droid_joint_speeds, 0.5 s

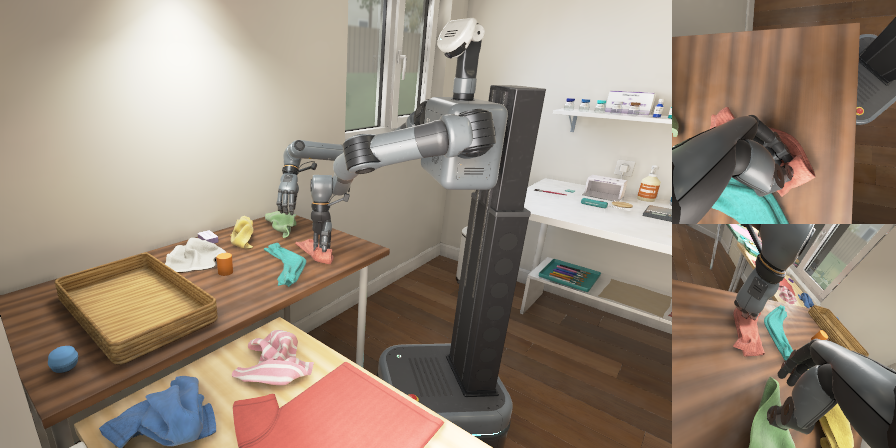R joints 28 46 -18 83 84 -80 -62, 584 -282 841, 0 1 -100, 22 98 1, 40, tips 17 18 124, 26 76 124, 6 75 125, -15 75 121. L joints 80 15 -102 84 80 -70 -6, 462 -31 778, 6 72 -69, 5 69 72, 0, tips 17 -42 122, 24 -58 124, 6 -57 124, -13 -53 121. Torso joints 662. Base. Camera 510 1284 1378, -6 -93 -36, -100 6 2

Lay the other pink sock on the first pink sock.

[0.00, 0.00, 0.00, 0.00, 0.00, 0.00, 0.00, 0.58, 0.000, 0.000, 0.000, 0.000, 0.000, 0.000, 0.000, 0.000, 0.000, 0.000, 0.000, 0.000, -0.06, 0.17, 0.07, 0.15, -0.06, 0.21, -0.03, 1.00, -0.001, 0.009, 0.005, 0.002, -0.007, 0.004, 0.000, -0.003, 0.001, 0.000, -0.004, 0.000, 0.000, 0.000, 0.000, 0.000]
